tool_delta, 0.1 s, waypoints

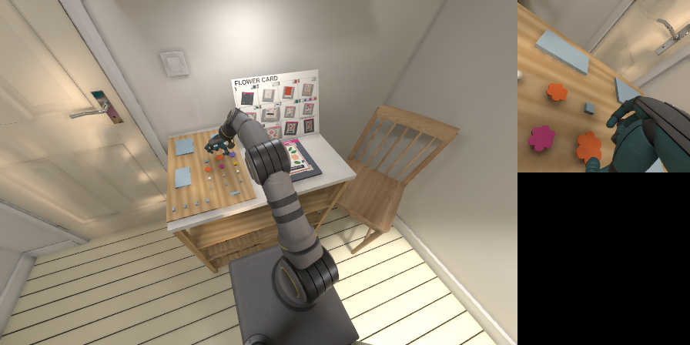R -182 544 561, 0 100 0, -98 0 20, 29, tips 13 11 91, 13 68 91, 6 37 62. Base. Head -18 50. Camera 578, 0 77 64, 100 0 0

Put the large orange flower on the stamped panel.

R500499518500500500501t500500500i500500500m500500500 B500500500 E501500
